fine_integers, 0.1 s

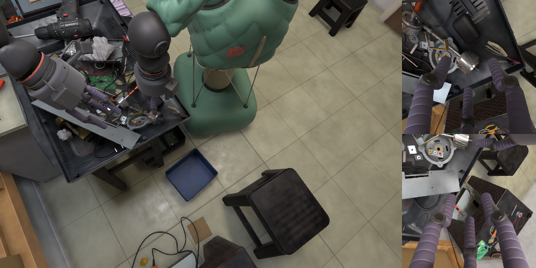R 441 -480 779, 16 47 -87, -6 88 47, 40. L 375 -364 696, -3 -4 -100, -28 96 -3, 56. Camera 702 -365 1251, -34 18 -92, 22 97 10
44062,-48026,77897,-252,28771,7227,3950,37501,-36449,69568,4323,-30778,519,5630

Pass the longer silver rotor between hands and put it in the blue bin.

44071,-48033,77823,-248,28772,7228,3949,38850,-37071,66996,4256,-30776,497,5633
